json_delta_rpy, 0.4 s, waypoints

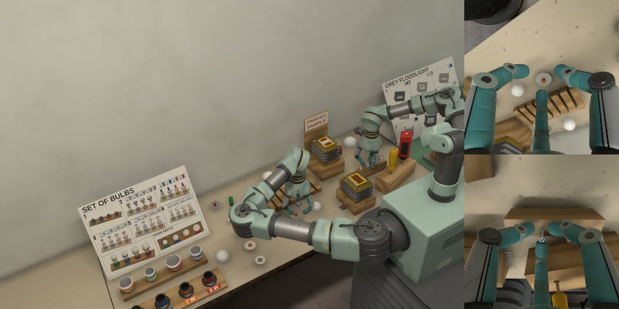R 556 -234 68, 0 1 -100, -51 -86 -1, 21, tips 0 -19 146, 16 9 146, -16 9 146. L 429 201 149, 0 0 -100, 0 100 0, 38, tips 0 27 147, 23 -14 147, -24 -13 147. Base. Camera -520 794 1344, 72 -28 -63, -44 -89 -12

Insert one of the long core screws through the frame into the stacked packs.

{"right": {"position": {"x": 0.1, "y": -0.1, "z": -0.1}, "grip": 0.04, "thumb": {"thumb_x": 0.0, "thumb_y": 9.0, "thumb_z": 0.0}, "index": {"index_x": -6.7, "index_y": -3.4, "index_z": 0.1}, "middle": {"middle_x": 6.7, "middle_y": -3.5, "middle_z": 0.1}}, "left": {"position": {"x": 0.1, "y": -0.1, "z": 0.0}, "thumb": {"thumb_x": 0.0, "thumb_y": -0.2, "thumb_z": -0.1}, "index": {"index_x": -0.1, "index_y": 0.0, "index_z": 0.0}, "middle": {"middle_x": 0.1, "middle_y": 0.0, "middle_z": 0.0}}, "base": {"forward": 0.0, "left": 0.1, "turn_left": 0.0}}
